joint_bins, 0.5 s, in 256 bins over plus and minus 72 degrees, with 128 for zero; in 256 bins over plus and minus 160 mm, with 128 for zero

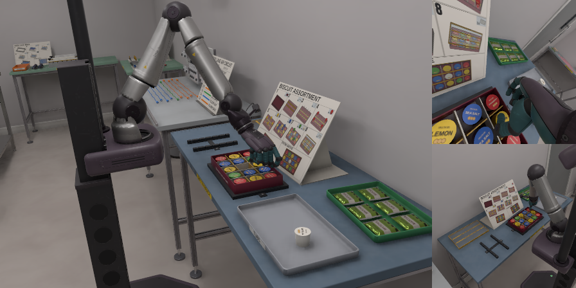R joints -5 35 -37 120 23 -1 16, 454 -242 924, 3 2 -100, 51 -86 0, 27, tips 16 17 107, 16 76 107, 6 43 74, -10 41 65, -22 40 58. Torso joints 710. Base. Camera -22 -1389 1460, 25 91 -34, 95 -29 -7

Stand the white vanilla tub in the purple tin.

192 134 167 103 107 135 110 73 128 128 128 128 128 128 128 128 128 128 127 129 129 128 129 128 128 128 128
